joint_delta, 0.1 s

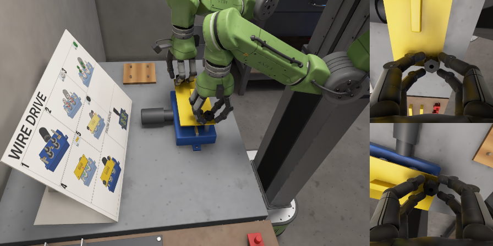R joints -30 -27 70 68 122 145 -137, 396 -17 111, 0 0 -100, 33 -94 0, 22, tips 19 -19 146, 18 19 146, -18 19 147, -18 -19 147. L joints -10 -45 63 97 115 153 130, 336 154 110, 0 1 -100, -100 -7 0, 21, tips 19 19 146, 18 -18 146, -18 -18 146, -18 19 146. Torso joints 808. Base. Camera 498 650 635, -13 -66 -74, -99 13 6

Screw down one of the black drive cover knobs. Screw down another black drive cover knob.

R500499499502500500504494t500504500i500496500m500495500r500505500 L498498501501499501500494t500496500i500504500m500504500r500495500 B500500500
